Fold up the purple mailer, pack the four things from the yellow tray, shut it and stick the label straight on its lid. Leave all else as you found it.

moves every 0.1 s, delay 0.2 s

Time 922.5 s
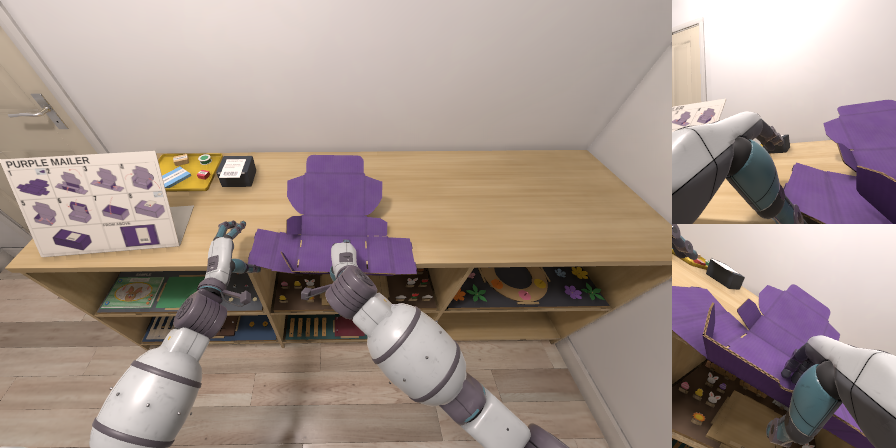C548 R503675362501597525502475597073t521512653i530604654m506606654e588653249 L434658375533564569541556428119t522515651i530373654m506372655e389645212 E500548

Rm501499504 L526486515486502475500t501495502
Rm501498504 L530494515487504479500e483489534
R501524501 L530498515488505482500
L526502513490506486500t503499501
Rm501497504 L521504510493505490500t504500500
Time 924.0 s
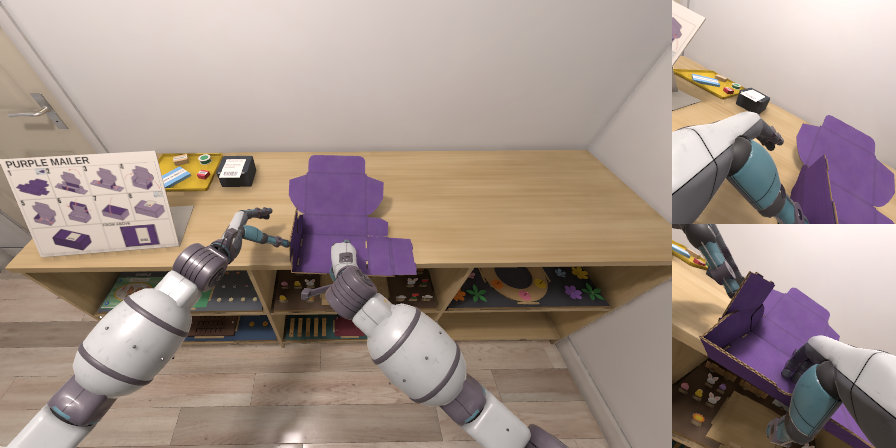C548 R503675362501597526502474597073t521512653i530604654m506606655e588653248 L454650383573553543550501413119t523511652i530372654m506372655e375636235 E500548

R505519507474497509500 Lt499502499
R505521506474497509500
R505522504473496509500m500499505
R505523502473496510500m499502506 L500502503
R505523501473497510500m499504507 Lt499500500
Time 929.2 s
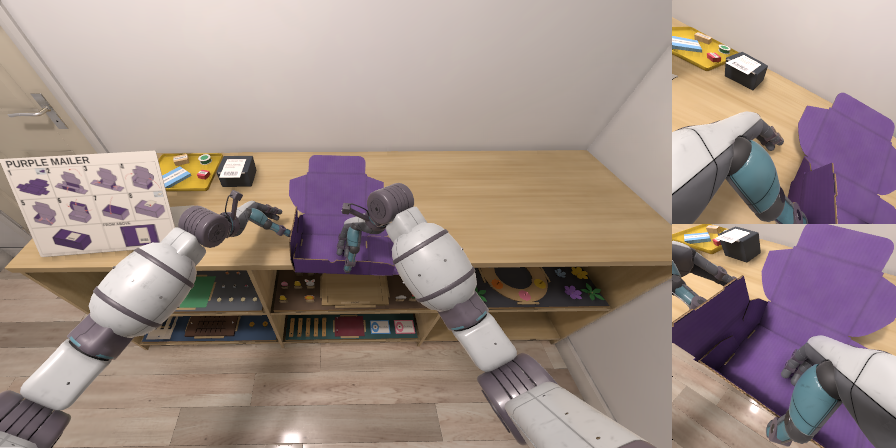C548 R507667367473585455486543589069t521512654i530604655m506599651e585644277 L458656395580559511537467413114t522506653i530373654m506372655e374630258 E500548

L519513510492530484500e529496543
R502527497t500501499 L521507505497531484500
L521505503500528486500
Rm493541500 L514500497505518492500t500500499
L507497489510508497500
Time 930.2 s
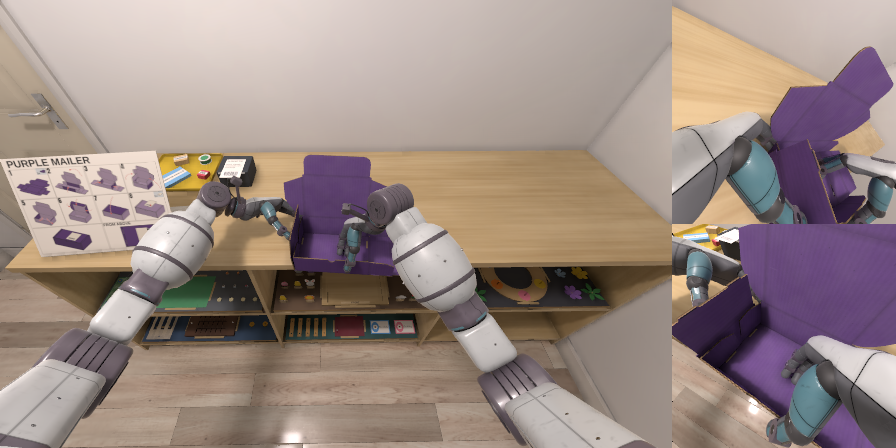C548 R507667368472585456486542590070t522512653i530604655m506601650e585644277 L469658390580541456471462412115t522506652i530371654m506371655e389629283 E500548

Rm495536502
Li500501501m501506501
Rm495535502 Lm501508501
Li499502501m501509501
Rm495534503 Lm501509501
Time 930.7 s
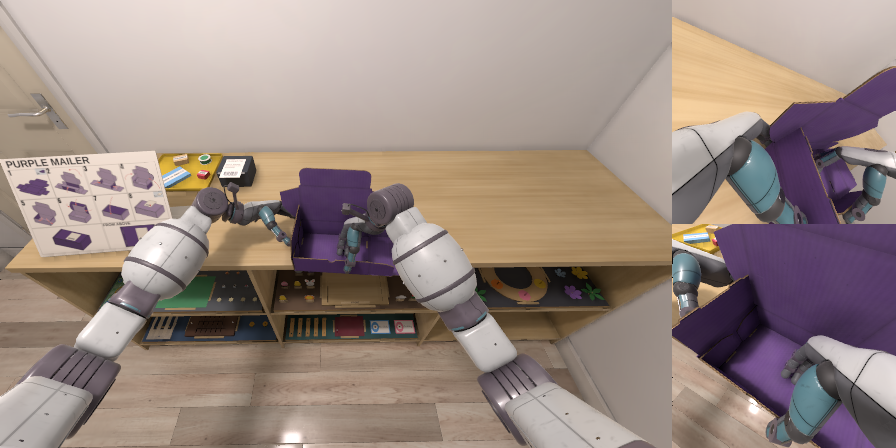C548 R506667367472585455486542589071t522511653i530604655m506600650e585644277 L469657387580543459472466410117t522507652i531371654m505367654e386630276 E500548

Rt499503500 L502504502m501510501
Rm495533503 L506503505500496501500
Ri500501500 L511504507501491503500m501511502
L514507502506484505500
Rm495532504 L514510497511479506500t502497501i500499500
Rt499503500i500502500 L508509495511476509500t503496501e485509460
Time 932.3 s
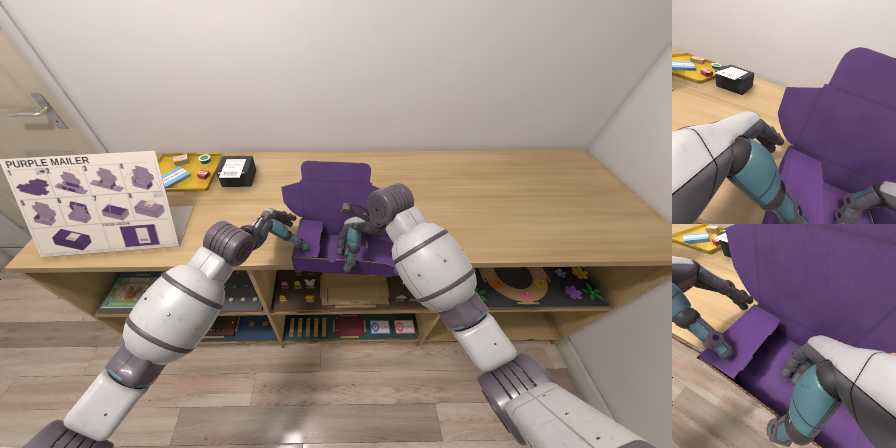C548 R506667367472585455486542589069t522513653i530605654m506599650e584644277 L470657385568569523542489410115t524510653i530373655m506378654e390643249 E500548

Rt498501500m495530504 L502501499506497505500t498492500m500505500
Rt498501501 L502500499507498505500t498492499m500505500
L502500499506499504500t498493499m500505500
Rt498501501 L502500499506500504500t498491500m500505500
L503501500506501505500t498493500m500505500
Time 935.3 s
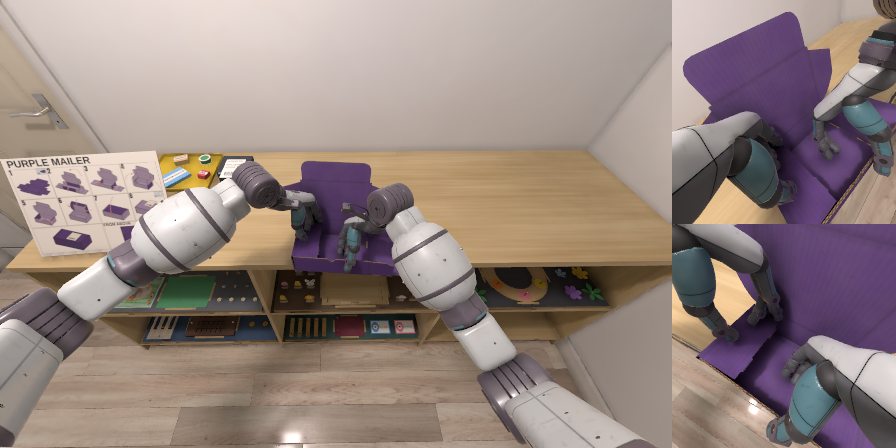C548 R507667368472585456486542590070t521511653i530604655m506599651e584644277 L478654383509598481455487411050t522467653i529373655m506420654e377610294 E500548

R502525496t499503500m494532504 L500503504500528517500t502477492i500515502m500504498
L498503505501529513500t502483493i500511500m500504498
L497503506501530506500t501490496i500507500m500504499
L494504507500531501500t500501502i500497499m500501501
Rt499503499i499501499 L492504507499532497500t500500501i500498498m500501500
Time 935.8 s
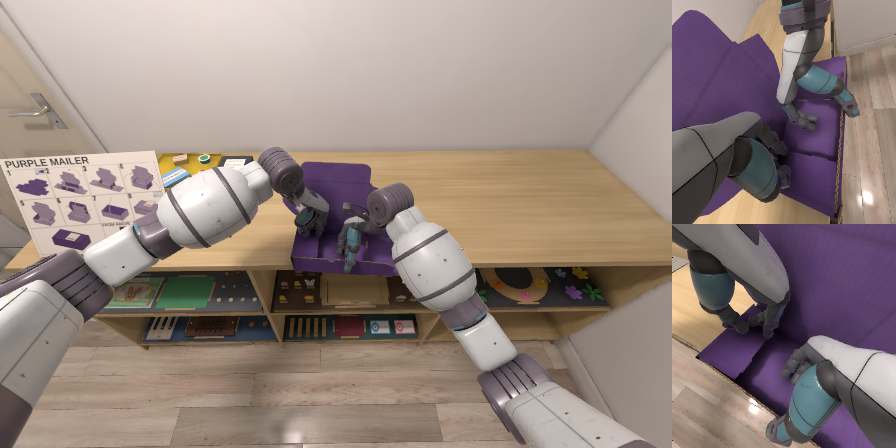C548 R506667368472585455486543589070t521511654i530604655m506598651e584644277 L477655383469595492421469448006t524440644i529400659m506427651e384601307 E500548

Rm494533503 L492505507499532495500t499503502i500494497m500499500
L492506508499531493500t500496498i500502497m500501499
Rt499503500i500500501 L493510507499525490500t500495498i500505498m500502500
L495516505498514484500i500507499
L496522503498506481500i500507499m500501500e492515481
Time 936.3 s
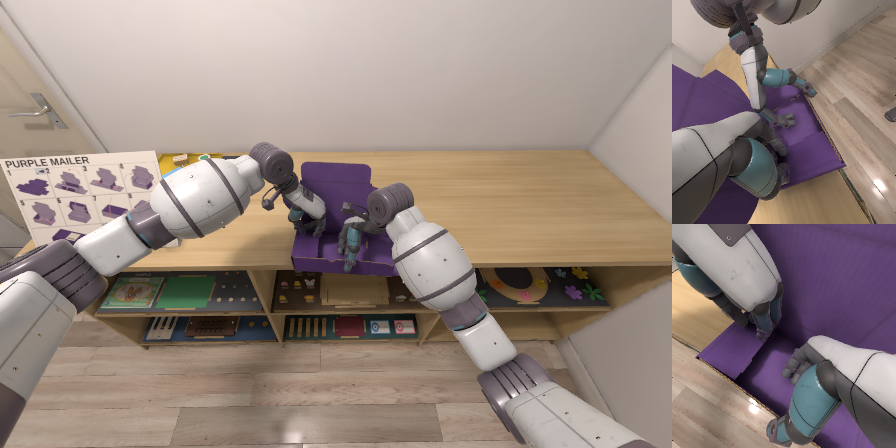C548 R507667368472585455486542589069t521512653i529605654m506598651e584644277 L474655386474596508403475494008t524440646i529397657m506427651e382598308 E500548

Ri501499500 L495525502497502481500t497529510i501504500m499488505
Rm494533503 L496527502497501485500i501514499m499484507
L497529503498500489500t497536511
R502526496t499501500 L494534504499500493500t498540510i500510499m500497501
L492538504t498545509m500502499
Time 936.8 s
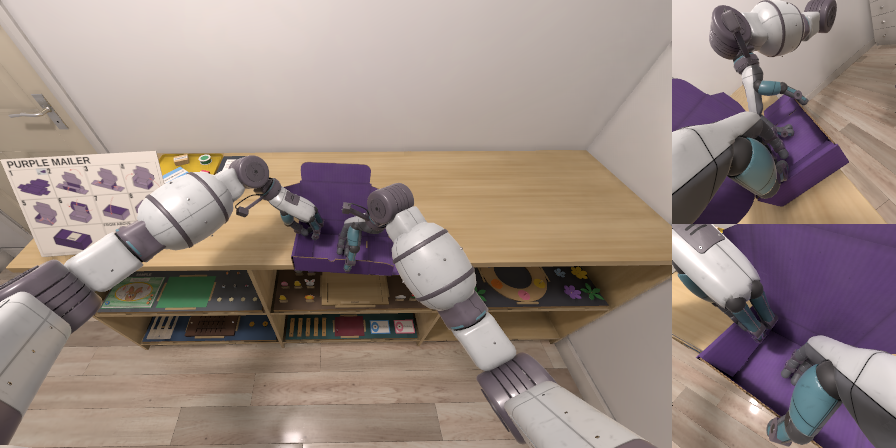C548 R506667369472585455486542589068t521513653i530604655m506600651e584644278 L475661387506599508401505509002t523437645i530409656m506420654e379605302 E500548

Rt500499500 L491542503t500550509
Rt501498500m493528504 L490542503497500499500t502555509
R498506508499500500500 L498507508499500500500t504555509i500503500m500503500
Rm492526504 Lt507555508
Lt509546504i500503500
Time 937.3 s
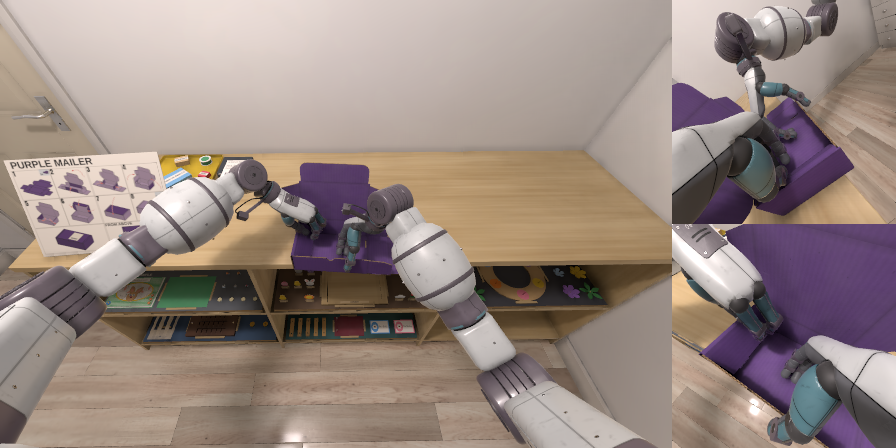C548 R506668370472585456485541590070t521513653i530604655m507603651e583644279 L476662389510599510401509510004t518443646i530418655m505419655e379607303 E500548

Rm493521502 L490510506t505533501
R502511499m493517502 Lt502526500m500501500
Rm493513502 Lt501520500
Rm494509502 Lt500515500
Rm495506501 Lt499511500
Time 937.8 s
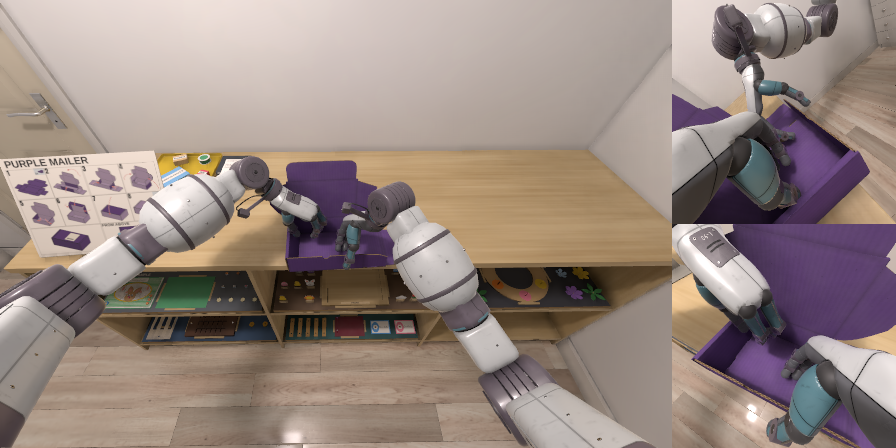C548 R505665368472587459484538591077t522512653i530604655m505615655e585644276 L477660387510599510401509510035t525477655i530422655m505421655e380606300 E500548

Rm496504501 Lt498507500
Rm497503501 Lt497504500
Rm497502501 Lt496502499
Rm498500501 L497511502499499500500t496503499i500497500m500497500
Rm498499501 L500513502498498505500t496503499
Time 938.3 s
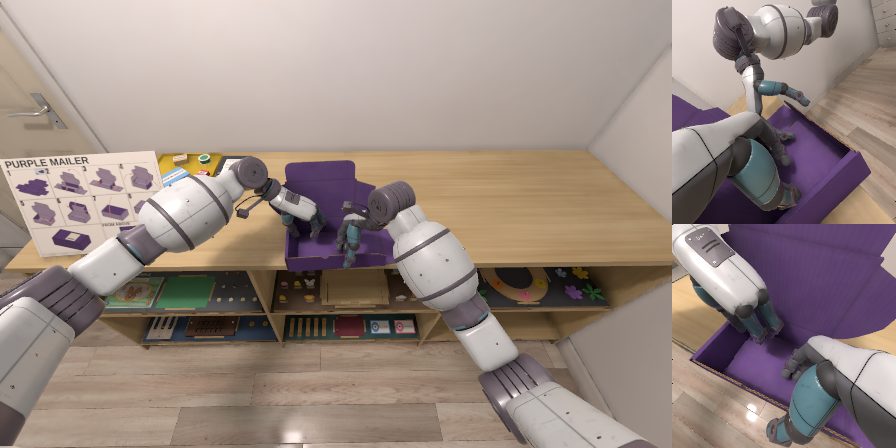C548 R506665369472587459484538591076t522512653i530604655m504613655e585644276 L476660387510599510401509510034t524476655i530422655m505422655e380606300 E500548

Rm499498501 L503516502498496509500t497503499e508495508
Rm499497502 L504516503498496510500t498502500
Rm499496502 L505515502499496511500t499500500
Rm499495501 L506515501499495511500t499499500
Rm499496501 L506513501499495511500t500498500
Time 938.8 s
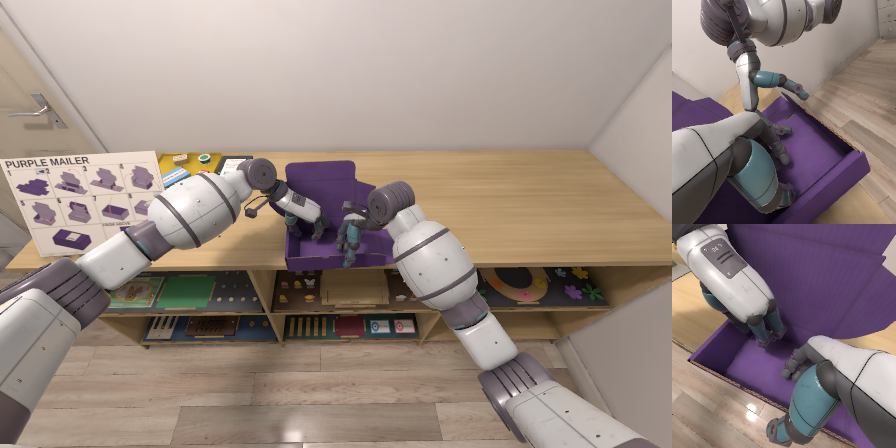C548 R506666370472587459484538591074t522512653i530604655m505609655e585644276 L477665389497600508400497505033t520472653i530419655m505419655e384604304 E500548

L505512501498496511500t501498500
L505511501499497509500t501497500
Rm499500501 Lt501497500
Lt501498500
Rm500501501 Lt501498500
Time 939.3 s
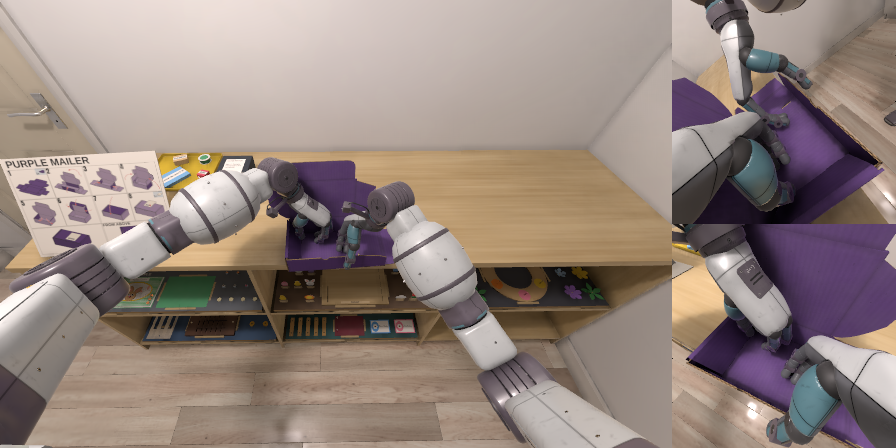C548 R506666369472586458485540591071t522512653i530604655m505603655e584644276 L479669389479598505402479498029t520468653i530419655m505419655e389603309 E500548

Rm500502501
Rm500503501 Lt501499501
L500504499499500500500t501500501
Rm499504501 L500504498
L501505496t501501500
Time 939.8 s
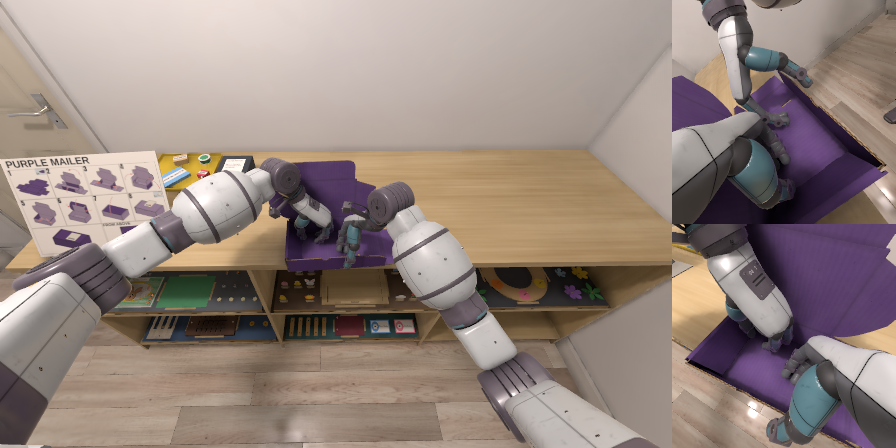C548 R506667369472586457485540590070t522512653i530604655m506602654e584644276 L479670389478597506402478498025t521465653i530419655m505419655e389603309 E500548

Rm499505501
Lt501502500
Rm499505502
Rm499505502 Li500498500
Rm499506502 Lt501503500
R500508497 L499506499
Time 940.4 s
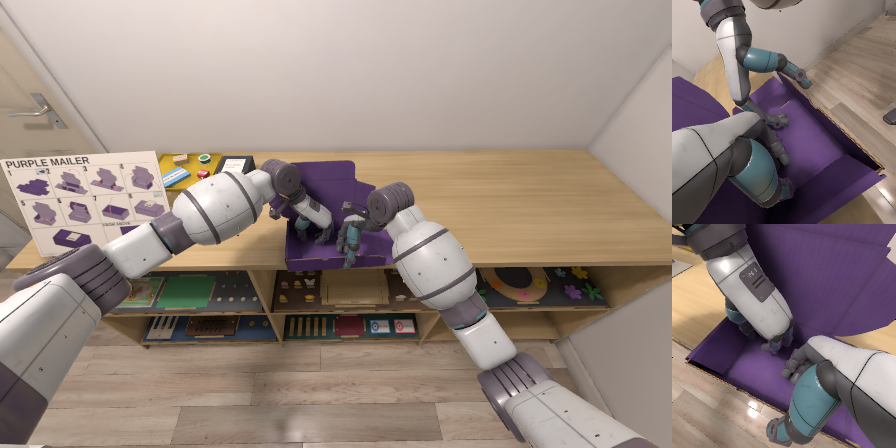C548 R506667369472586457485540590071t522512653i530604655m506603654e584644276 L480670389478598505402479498024t521464653i530420655m505419655e389603309 E500548

Rm499507502 L499508499
L499511499i501497501
L499513500
L498515500i501495502
Rm499506503 L497515499i501493502
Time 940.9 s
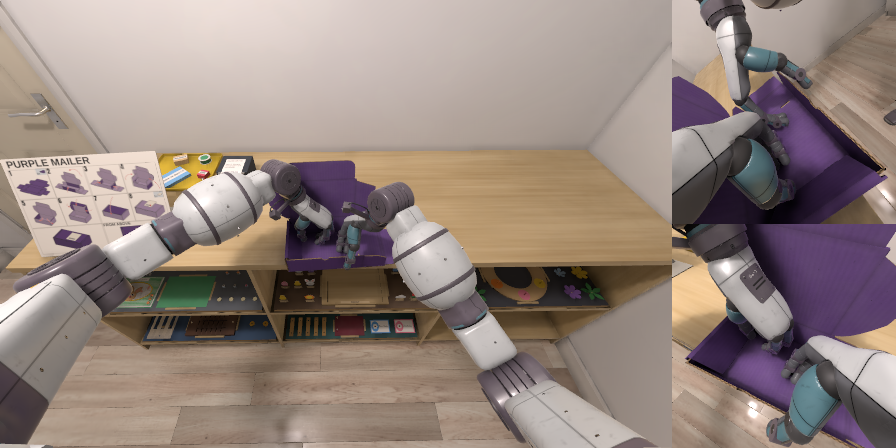C548 R506667369472586457485540590071t522512653i530604655m506604654e584644277 L480671389479598505402479498026t522466653i529422653m505419655e389604309 E500548

L496516499i500491502
Rm499507503 Li500489503m500498500
L495516499t500500501i501488504
Lt500500501i501486504m501496501
Lt499500500i501485505m501497502
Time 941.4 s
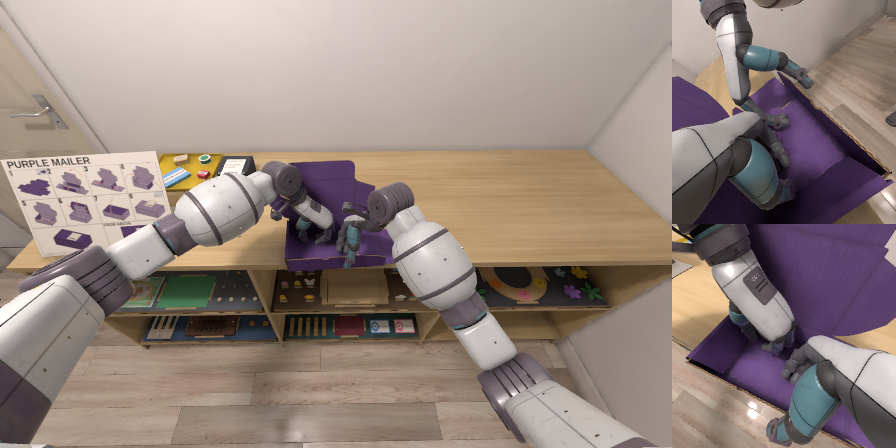C548 R506667370472586458485540591071t522512653i530604655m506604654e584644277 L481671389480598505402480498023t522466653i529425652m506421653e390605309 E500548

Rm498507502 Li501483505m500497502
Li501482505m500497502
R499502498 Li501481505
R499493496498500499500 Li501480504m500497501
R495494492509502497500 Li502478504
R488500488523504494500m500500501 L495516499i502477504
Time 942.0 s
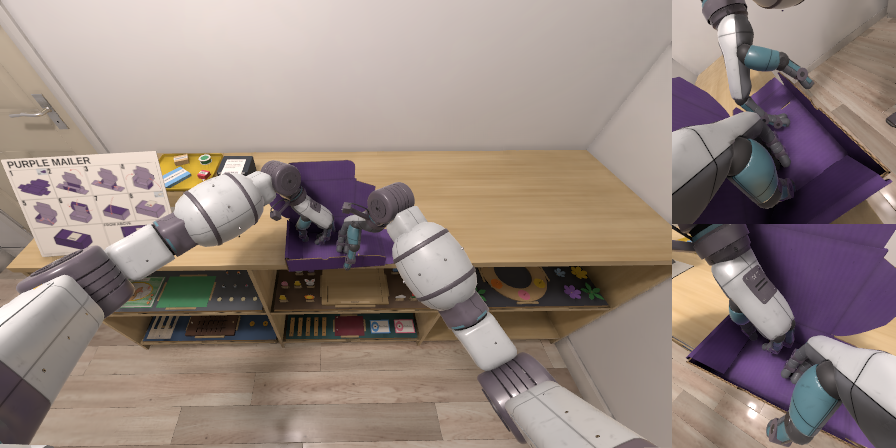C548 R506666369472586457485540590073t522512653i530604655m505607655e585644277 L481671389481598505402481498022t522464653i530425653m506419654e390605309 E500548

R480508482531505492500m501495499 L495515499t500502500i501476504
R473511481534505491500m501494498 Lt500503500i501476504
R466510484528503493500 Li501476504m499498501
R460509489519502495500 Li501475504
R460509495512502497500 Li501475504m499499501
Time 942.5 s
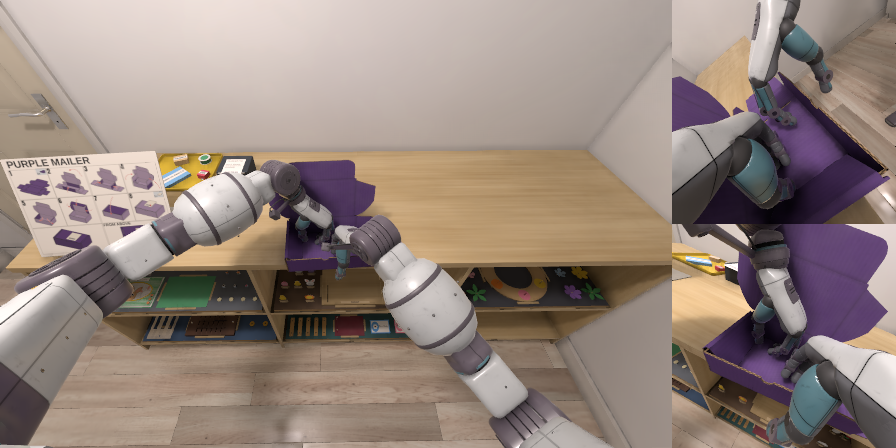C548 R498668362482598502494497600072t522512653i530604655m505605655e585652255 L480670389480598505402480498024t522464653i530422653m506417655e389604309 E500548

R463511496508501498500e474508491 L498517499t500503501i501475504m500500501
R472511497505501499500e482505495 Li501474503
R483512499503500499500e488503496 Li501474503m500501500
R492511500e494502496 Lt499503501i501474503m500501500
Re499501498 Li501473503m500502500
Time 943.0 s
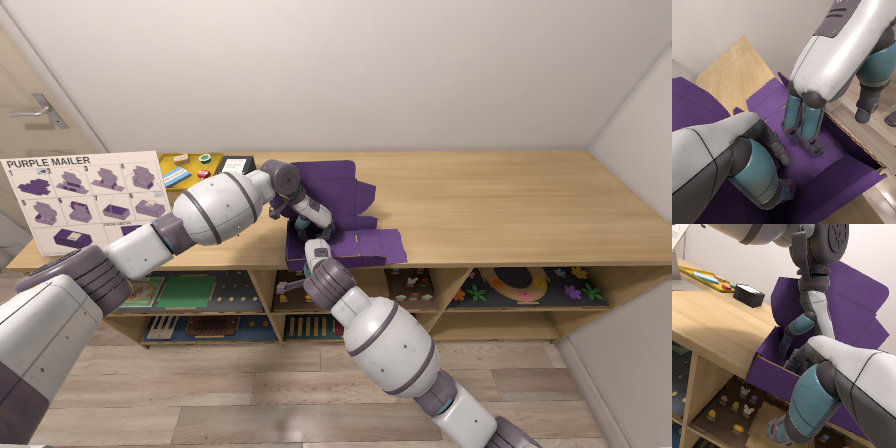C548 R480672360487597520496479598072t522512653i530604655m505605654e573656251 L480670389480598505402480498026t522465653i530421654m506417656e390604309 E500548

hold
R500502502 Li501472503m500501499
Lt500501500
Li501471503
hold
R501502503
Li501470503
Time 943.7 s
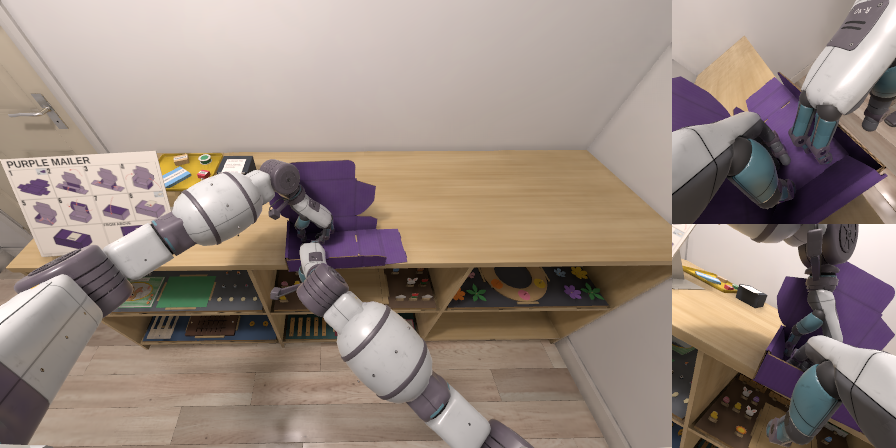C548 R479674359488597521496478598072t522512653i530604655m505604654e573656250 L480670389480598505402480498026t521466653i530421654m506419654e389604309 E500548

hold
Li501469502
hold
R500503502 Lt500501500
R500505502 Li501469503
R500508502
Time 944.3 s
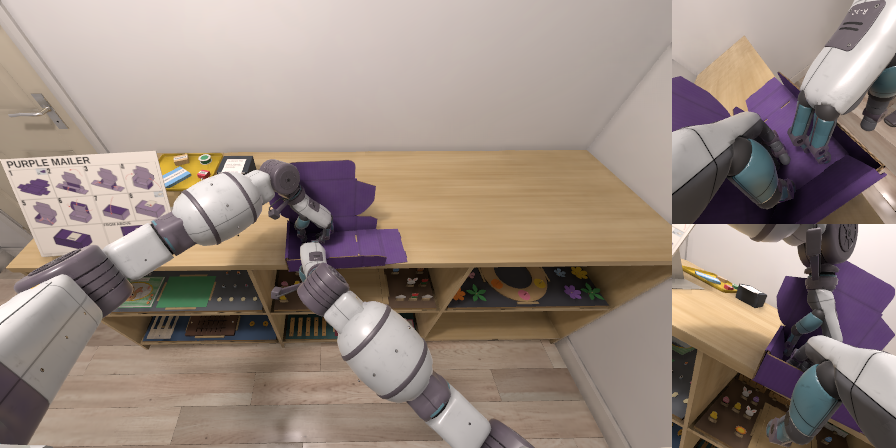C548 R479674360488597521496478598072t522512653i530604655m505605654e573656250 L480670389480598505402480498026t521465653i530420654m506419654e390604309 E500548

R500510501 Li500469503
R500512501 L500517499
R501514501
R501515502m501499502
R501516502 Li501470503
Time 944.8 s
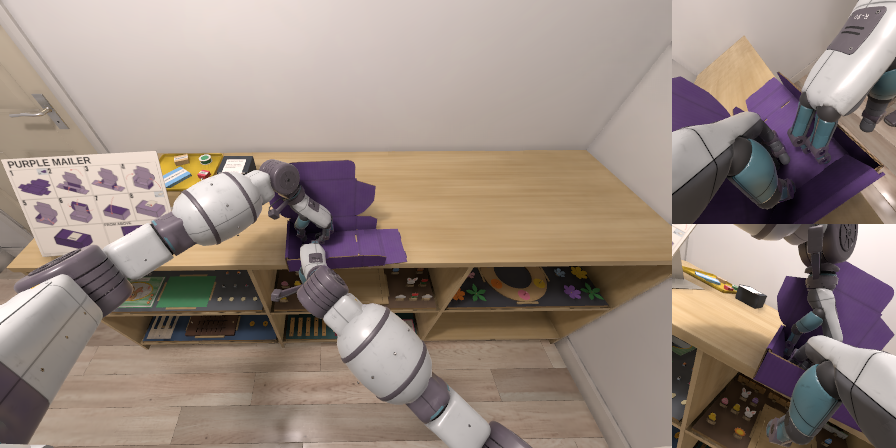C548 R479675360488596523496476597072t522512653i530604655m506606653e573656250 L479670390480598505402480498026t521465653i529419654m506419654e389604310 E500548

R500516502496500501500m500498503
Li502470503
hold
Rm500497504 L500517500
L500516500i502469503
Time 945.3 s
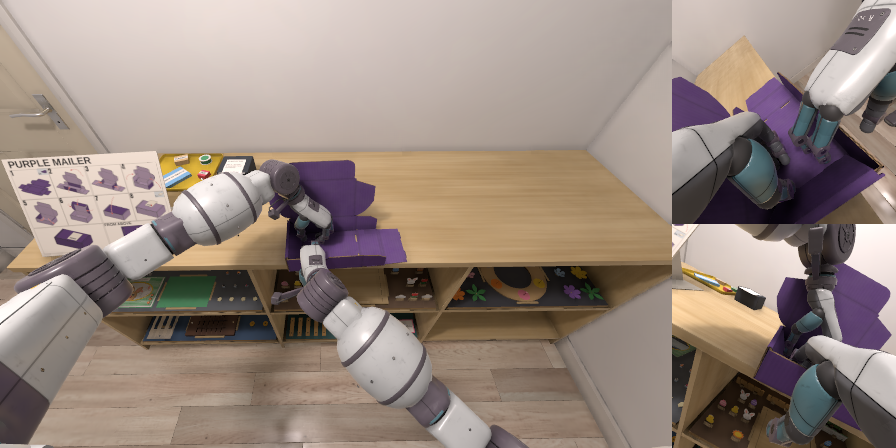C548 R479675360488596526496474596072t522512653i530604655m506606653e573656249 L479670390480598505402480498025t521465653i529420654m506419654e389604310 E500548

R501516503m500496504 L500502503500500501500
R501517503 L501500502500500502500i503468502
R500518503m500496504 L501497500i502474500
L498489499501499501500i501487499
L494477499501497500500t501495499i499482497m500502499
R500518501 L488468498502496499500t502482495i498500499m501506498
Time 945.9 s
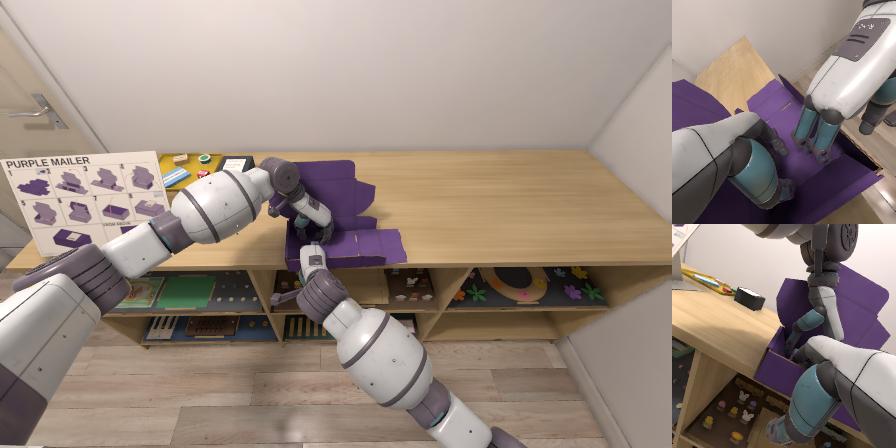C548 R479675360488596527496473596071t522512653i530604655m506603654e573656248 L479668388479598505402479498040t521466653i532391657m506419654e387603309 E500548

Ri499501500m499500503 L482472496501496499500t500501500i498492498m500499500
L474485497501497498500t499506501i499500499m500498501
L470496498500499497500i500501499
Rm499501503 L472504499499500497500i500508500
R500520501i501501500 L480504501i500510500
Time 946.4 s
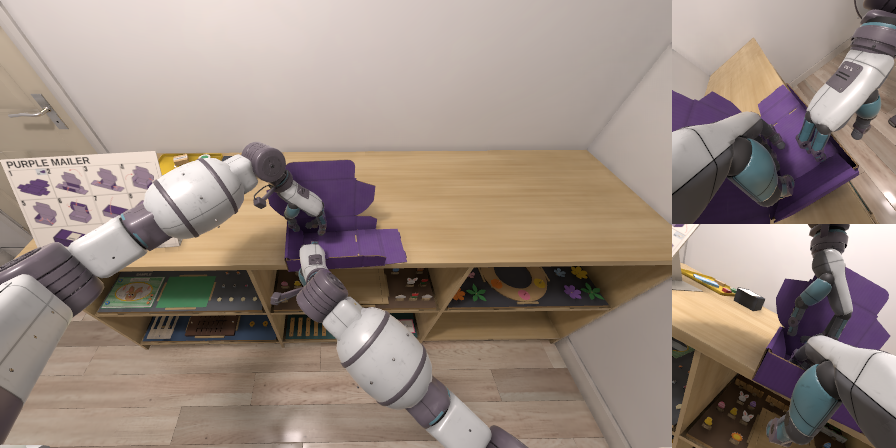C548 R479675360488596526496473596071t522512653i529603654m506603655e573656248 L472654387481598507402481492040t522462652i530382655m506420654e379599305 E500548

L490504502i500511500
Ri501502500m500502503 L497503502i500511500
Li500511500
L500504502t500503500i500511500
Rm499503503 Li500511500
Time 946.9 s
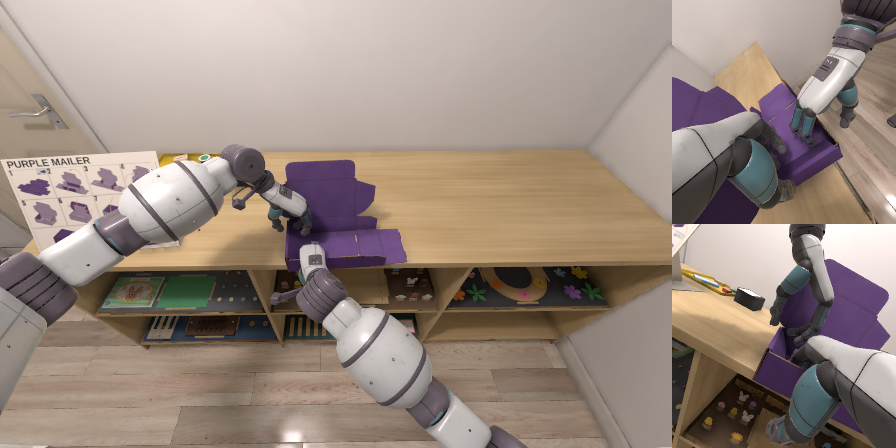C548 R479675360488596527496473596071t522512653i530604654m506603654e573656248 L464654386483598507402484492037t521465653i530397655m506419654e373598301 E500548

Li500511500
L499503503t501502500i500511500
R501519501 L499503505t501491499i500504499m500503499
Rm500503503 L499503505t500500501i500501500m500499500
Lt500498500i500502500m500499500
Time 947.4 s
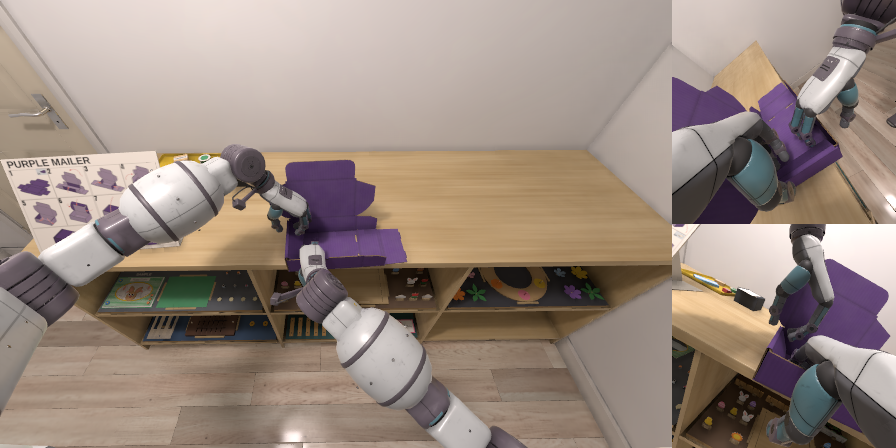C548 R479675360488596527496473596072t522512653i530605654m506604654e573656248 L463654386483598507402484492031t521468653i530415655m506419654e373598301 E500548

Ri501500500 Lt500495498i500507499m500501499
Rm499503503 Lt500499500i500501500m500499500
L499505502500500499500i500499500m500500501
Rm499503503 L499512503500500495500t501495500i500503500m500502500e497503494
Ri500499501 L499521503500501491500t500501500i500500501m500499500
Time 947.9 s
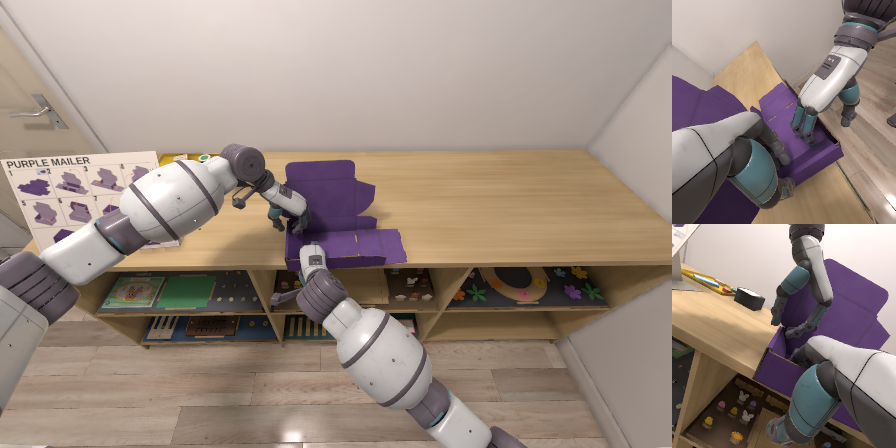C548 R479675360488596526496473596072t522512653i530605654m506604654e573656248 L463654387483598507402484492022t522462652i530420654m506420654e373598301 E500548

L499526503500501487500m500499500
L499526502500501485500i500498500
L499524502501501487500t500502501
L499522502501501490500
Ri500500499 L500522502500501494500
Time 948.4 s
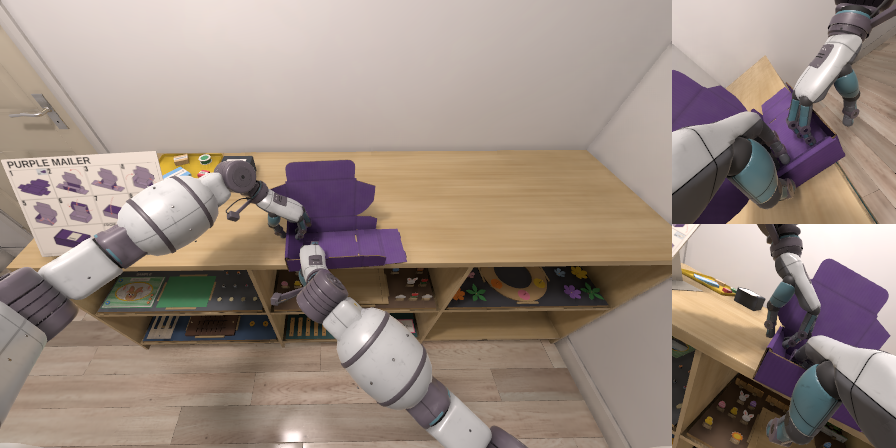C548 R479675360488596526496473596072t522512653i530604655m506604654e573656248 L464663387501600507400501493025t521464653i530419655m506419654e372603295 E500548

Rm499503503 L500519502500500497500
L500513502
Rm499503504
Lt500499499i501501500
Li501502500
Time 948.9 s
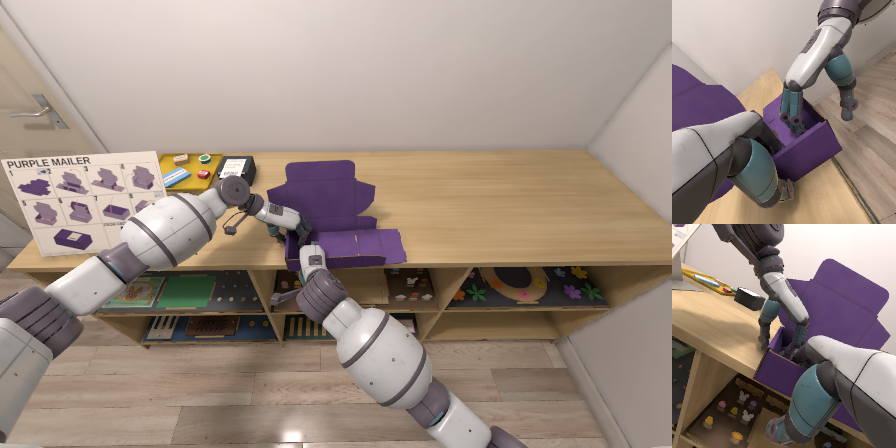C548 R479675360488596526496473596072t522512653i530604654m506605654e573656248 L465671387511599509401512494028t521466654i530418654m506418655e374609292 E500548

Rm500503504
L500503502t500499500i500502500
L501503502
Lt500498500
L501503502t500499500m500502500
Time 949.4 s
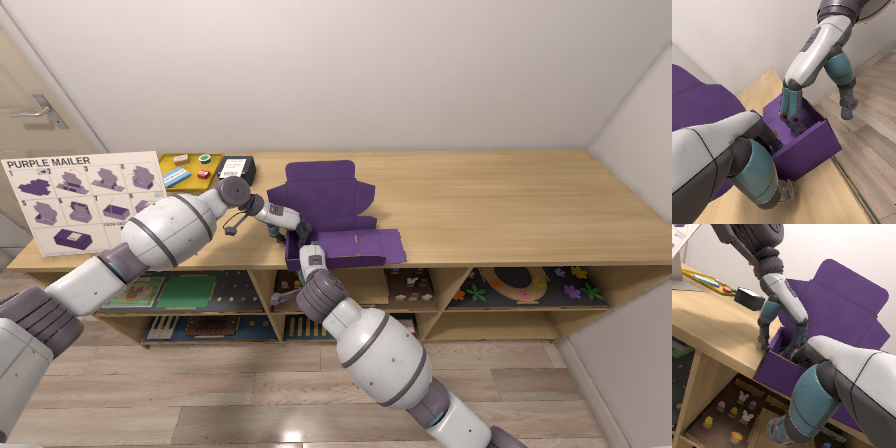C548 R479675360488596527496473596072t522512653i530604654m506604654e573656248 L465671387511599509401512494027t521466653i530419655m506418655e374609292 E500548

Li499500500m500505500
L501503503m500505500
Lt501493499i500504499m500501499
Lt502480495i500512497m500504498
Rm499504503 L501503502t503469490i500518494m500508496
Lt504467488i499518493m501509496
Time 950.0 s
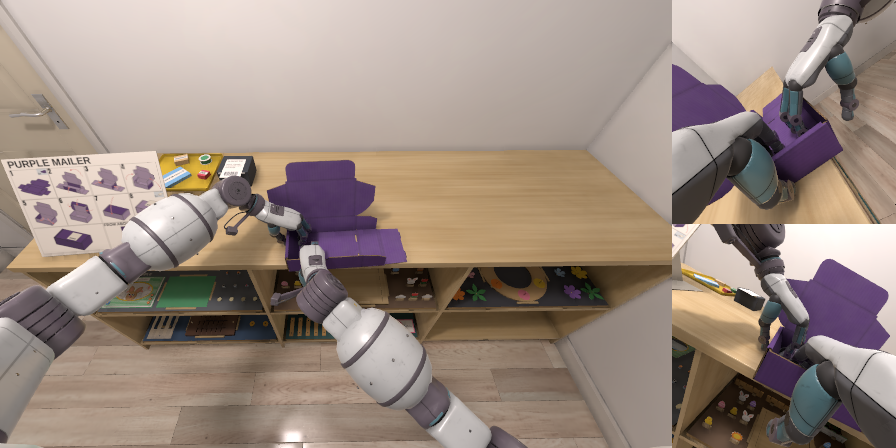C548 R479675360488596527496473596072t522512653i530604654m506604654e573656248 L465671387511599509401511494026t521466653i530420654m506421655e374609292 E500548

L502502502t504467488i499518493m501509496
L502502502m501507498
L503501502t504471489i500513495
Li500511496m500503499
Rm501503504 L503499501t504472489i500512496m500504499
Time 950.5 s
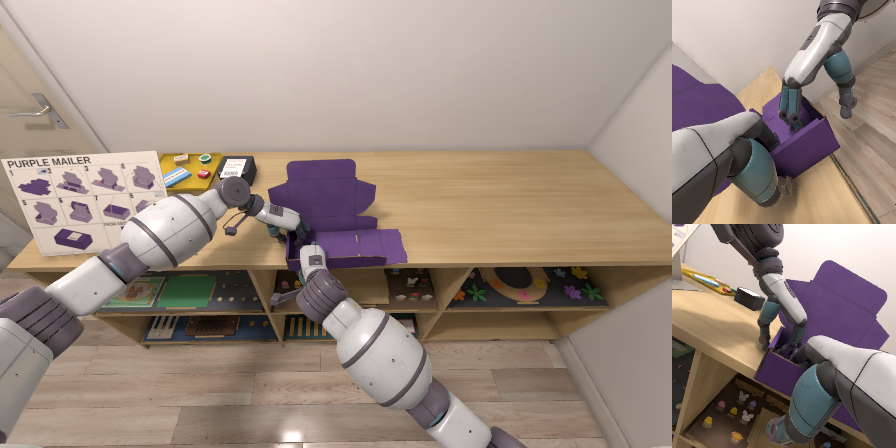C548 R479675360488596527496473596072t522512653i530604654m505605654e573656248 L464672387510599509401511494010t521459652i529429652m506428652e374609291 E500548

L502498501
Lt505472490i500512496m500505499
L503497501t505472490i500513496m500505499
L502496501t505472489i500513495
L502496501m500506498
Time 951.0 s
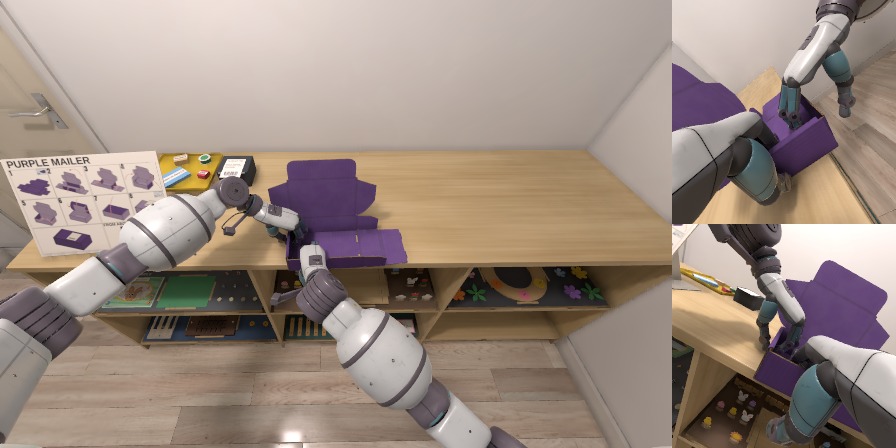C548 R479675360488596527496473596072t522512653i530604654m506605654e573656248 L463672387510599509401511494004t520456651i529432652m506430652e374609291 E500548

R500519501 L501496501i500514494
Rm501503503 Lt505470488i500516494m500508497
hold
L501497501
hold
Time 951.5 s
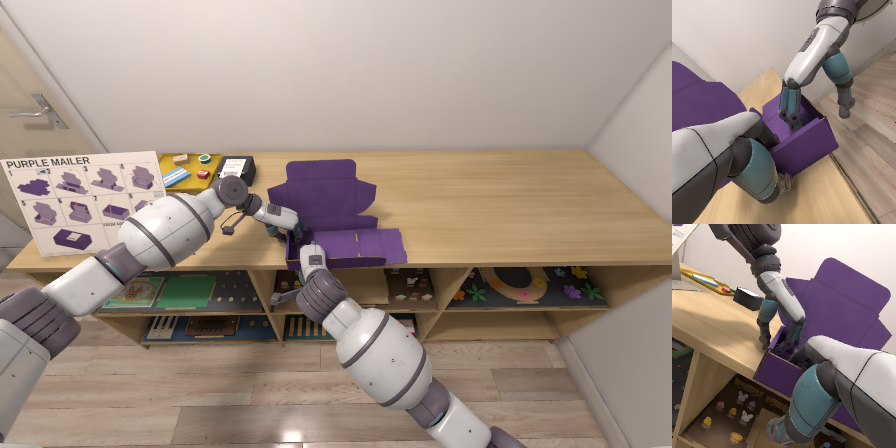C548 R479675360488596527496473596072t522512653i530604654m506605654e573656248 L463671387511599509401511494004t520455652i529432653m506431653e373609291 E500548

L501497501
L501497501
L501496502
Rm500503504
hold
